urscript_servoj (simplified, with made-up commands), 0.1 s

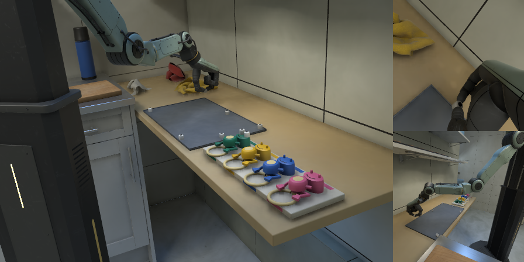R joints 11 31 60 -17 -58 30, 761 -172 54, -1 1 -100, 80 -60 -1, 2, tips 23 40 128, 24 70 130, 8 52 78, -13 50 70. Torso joints 771. Base. Camera -778 -619 493, 89 29 -36, 28 -96 -8
servoj([0.2007, 0.5461, 1.0387, -0.2988, -1.0182, 0.5239])
rq_move(250)
set_thumb([0.023, 0.040, 0.128])
set_index([0.024, 0.070, 0.130])
set_middle([0.008, 0.052, 0.078])
set_ring([-0.013, 0.050, 0.070])
set_torso([0.771])
set_base([0.000, 0.000, 0.0000])

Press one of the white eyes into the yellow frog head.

servoj([0.2354, 0.4715, 1.2198, -0.2740, -1.1158, 0.4747])
rq_move(255)
set_thumb([0.024, 0.048, 0.125])
set_index([0.025, 0.062, 0.127])
set_middle([0.008, 0.053, 0.076])
set_ring([-0.013, 0.051, 0.068])
